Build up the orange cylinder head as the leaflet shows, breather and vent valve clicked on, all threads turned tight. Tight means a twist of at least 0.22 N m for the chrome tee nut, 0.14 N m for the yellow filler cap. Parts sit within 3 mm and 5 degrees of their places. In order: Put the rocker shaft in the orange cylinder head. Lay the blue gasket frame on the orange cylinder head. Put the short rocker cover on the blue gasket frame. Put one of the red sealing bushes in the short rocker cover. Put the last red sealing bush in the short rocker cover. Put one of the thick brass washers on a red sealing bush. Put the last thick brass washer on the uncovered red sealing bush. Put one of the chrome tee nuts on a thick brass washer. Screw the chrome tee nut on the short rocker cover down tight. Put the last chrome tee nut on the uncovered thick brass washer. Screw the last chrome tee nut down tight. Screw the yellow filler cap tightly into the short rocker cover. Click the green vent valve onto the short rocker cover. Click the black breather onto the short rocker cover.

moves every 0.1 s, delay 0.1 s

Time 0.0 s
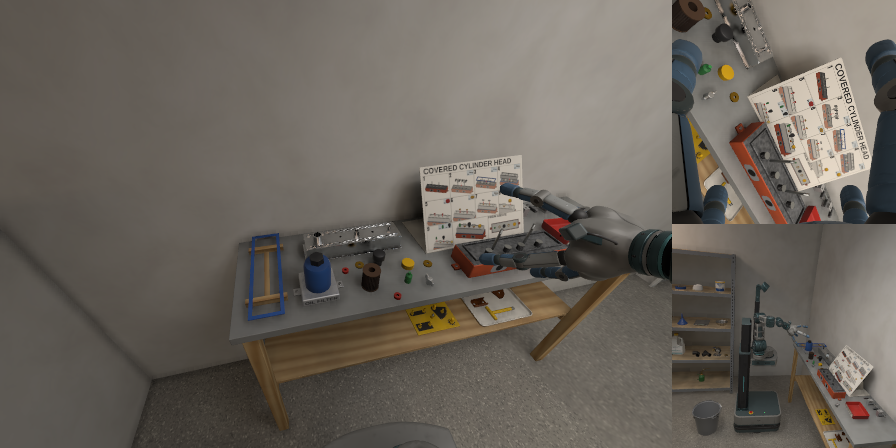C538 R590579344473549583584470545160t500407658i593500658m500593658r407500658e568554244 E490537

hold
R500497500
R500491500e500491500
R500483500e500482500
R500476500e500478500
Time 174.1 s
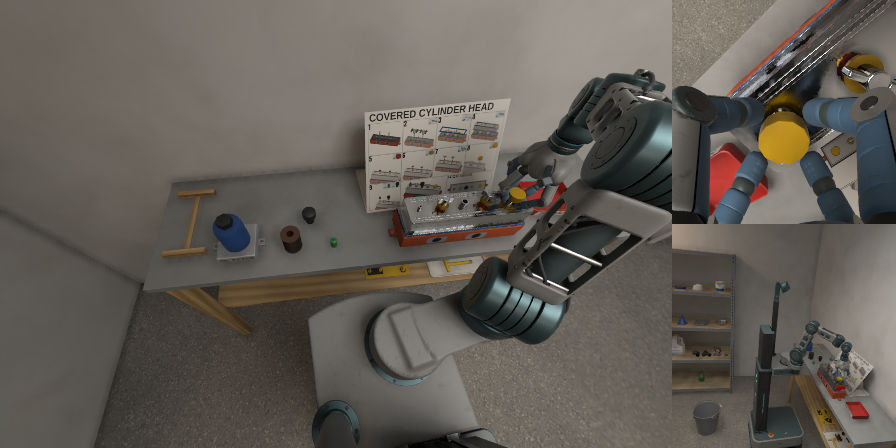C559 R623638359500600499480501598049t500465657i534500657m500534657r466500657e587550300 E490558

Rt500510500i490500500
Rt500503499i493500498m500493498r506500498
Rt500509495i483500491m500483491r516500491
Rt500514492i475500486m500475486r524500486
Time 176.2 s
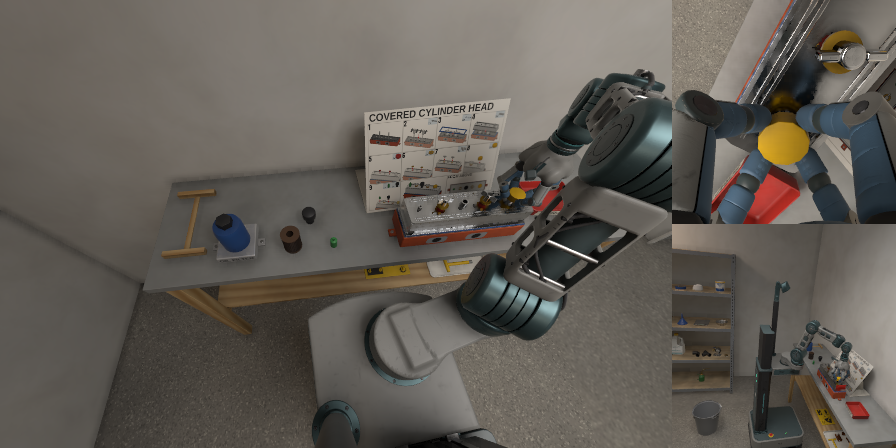C559 R622638359500600499520501598035t500473656i527500657m500527657r473500656e586550301 E490558

R499498500500553499500
R499498500500548500500
R500498500500542500500
R499498500500539499500
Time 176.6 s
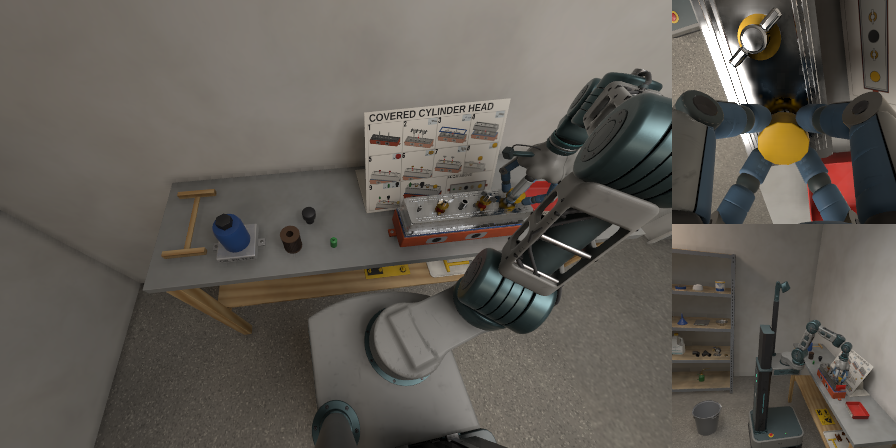C559 R622638359500600499582501558035t500472656i527500657m500527657r472500656e585549302 E490558

R500499499500486500500
hold
hold
hold
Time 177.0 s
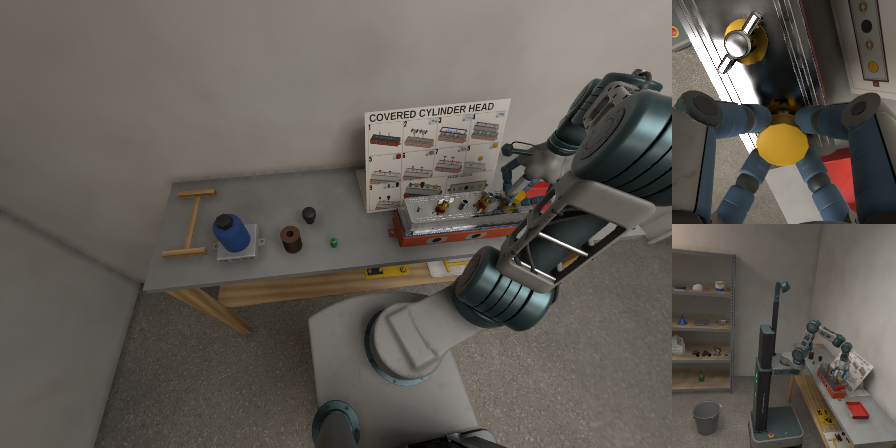C559 R622638359500600499582500557035t500473656i526500656m500526656r472500656e584549303 E490558

Rt500515493i476500486r528500485
R500499499500503500500
R500499499500508500500
R500498499500509500500
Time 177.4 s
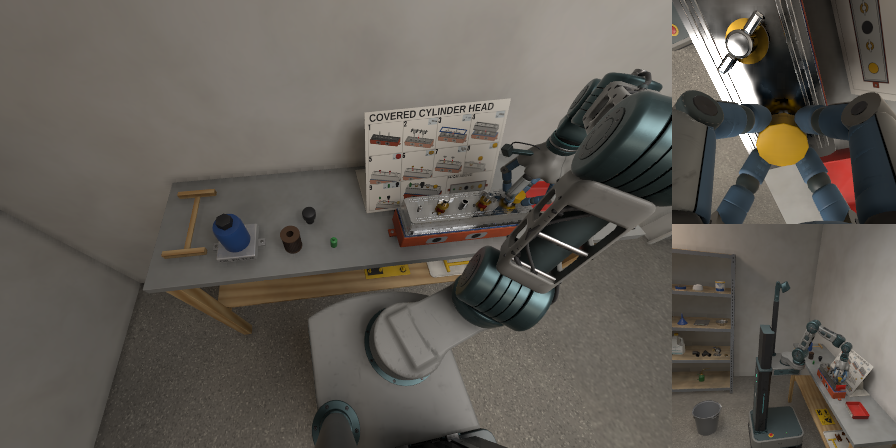C559 R622638359500600499584500555034t500473656i526500656m500526656r472500656e584549303 E490558

hold
Ri476499487m499474486r528499485
Ri476499487m499474486
Ri476499487m499474486
R500498499500502500500i476499487m498474486r528499485
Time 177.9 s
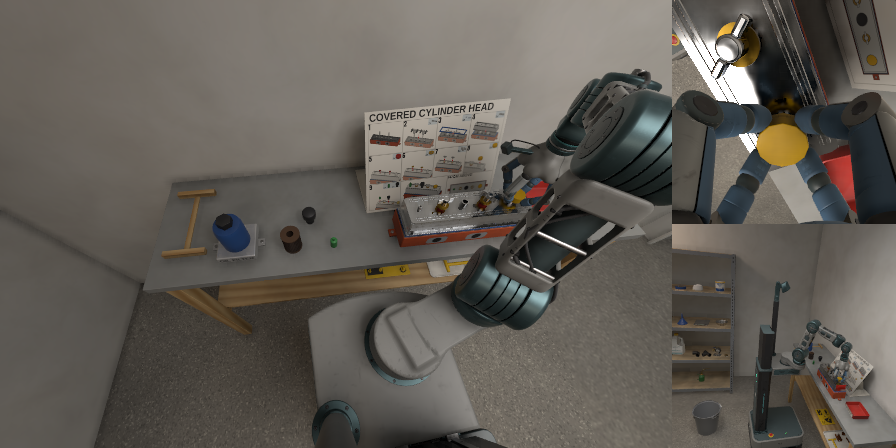C559 R622638359500600499587500549034t500473656i526500656m500526656r472500656e584549303 E490558

R500498499500505500500i476499487m498474486r528499485
R500498499500506500500i476499487m498474486r528499485
Ri476499487m498474485r528499485
Ri476499487m498474485r528499485
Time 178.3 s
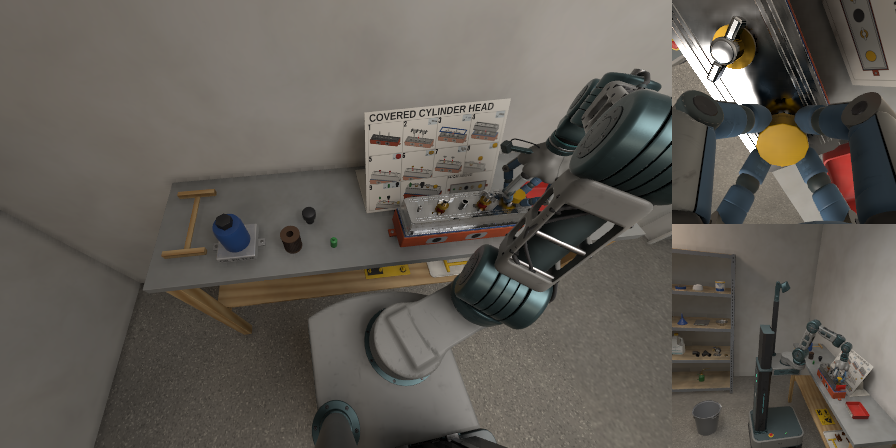C559 R622638359500600499590500544034t500473656i526500656m500526656r472500656e584549303 E490558

Ri476499487m498474486r528499485
Ri476499487m498474486r528499485
R500498499500503500500i476499487m498474486r528499485
R500498499500505500500i476499487m498474486r528499485
R500498499500506500500i476499487m497474486r528499485
Ri476499487m497474486r528499485
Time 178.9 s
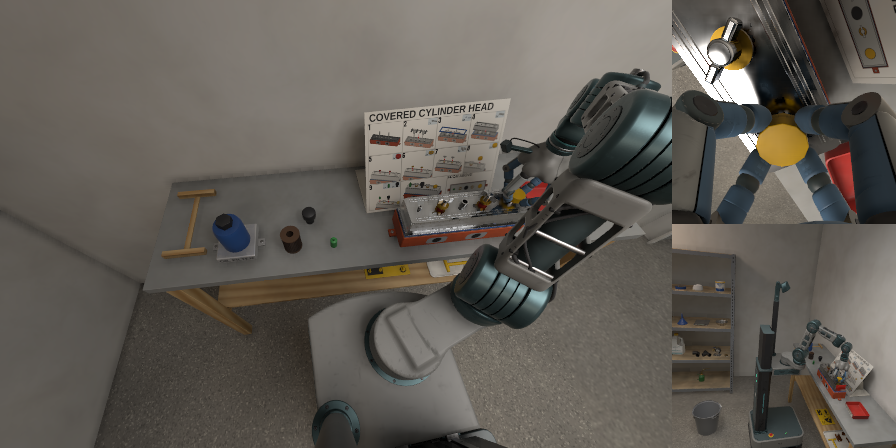C559 R622638359500600499591500541034t500473656i526500656m500526656r472500656e584549303 E490558

Ri476499487m497474486r528499485
Ri476499487m497474486r528499485
Ri476499487m497474486r528499485
R500498499500509500500i476499487m497474486r528499485
R500498499500524500500i476499487m497474486r528499485
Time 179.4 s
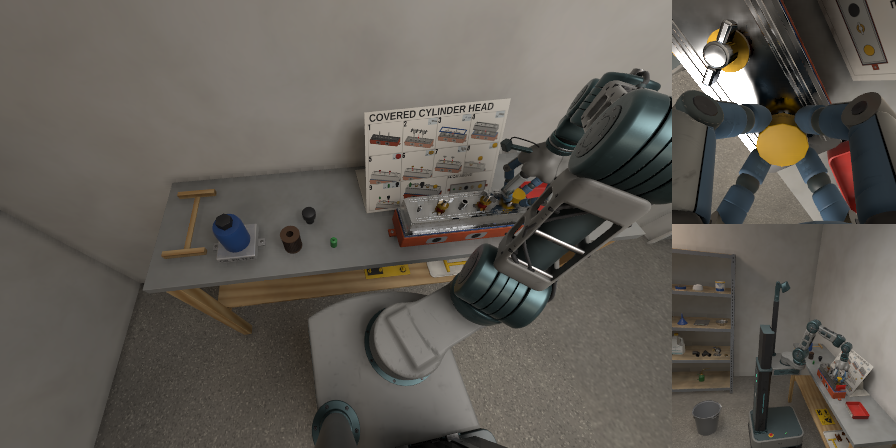C559 R622638359500600499592500539034t500473656i526500656m500526656r472500656e584549303 E490558

R500498499500535500500i476499488m497474486r528499485
R500500500500495500500i476499487m497474486r528499485
R499500499i476499487m497474486r528499485
Ri476499488m496475487r529499485
